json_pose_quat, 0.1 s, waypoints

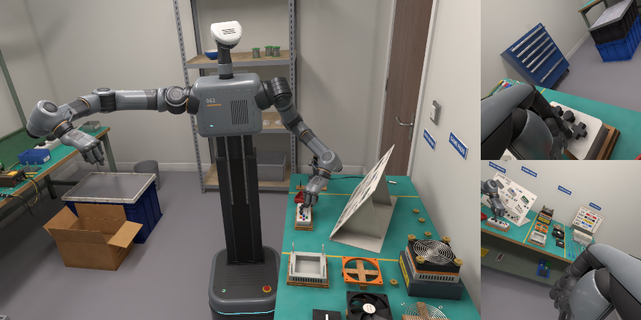R 501 -418 435, -12 15 -98, 43 90 8, 0, tips 24 44 80, 24 48 124, 6 44 75, -13 40 67. L 258 321 56, 8 -13 -99, -77 63 -14, 0, tips 24 -44 81, 24 -48 124, 6 -44 75, -13 -40 67. Base. Camera 1527 119 910, -90 -5 -44, -2 100 -8
{"right": {"position": [0.501, -0.418, 0.435], "rotation": [0.077, -0.215, -0.972, -0.060], "gripper": 0.000, "thumb": [0.024, 0.044, 0.080], "index": [0.024, 0.048, 0.124], "middle": [0.006, 0.044, 0.075], "ring": [-0.013, 0.040, 0.067]}, "left": {"position": [0.258, 0.321, 0.056], "rotation": [0.007, -0.426, 0.902, -0.074], "gripper": 0.000, "thumb": [0.024, -0.044, 0.081], "index": [0.024, -0.048, 0.124], "middle": [0.006, -0.044, 0.075], "ring": [-0.013, -0.040, 0.067]}, "base": [0.000, 0.000, 0.000]}

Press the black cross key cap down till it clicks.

{"right": {"position": [0.501, -0.418, 0.434], "rotation": [0.076, -0.218, -0.971, -0.060], "thumb": [0.023, 0.044, 0.080], "index": [0.024, 0.047, 0.124], "middle": [0.006, 0.044, 0.076]}, "left": {"position": [0.263, 0.326, 0.067], "rotation": [0.009, -0.424, 0.902, -0.074], "index": [0.024, -0.047, 0.124], "ring": [-0.013, -0.041, 0.067]}, "base": [0.000, 0.000, 0.001]}
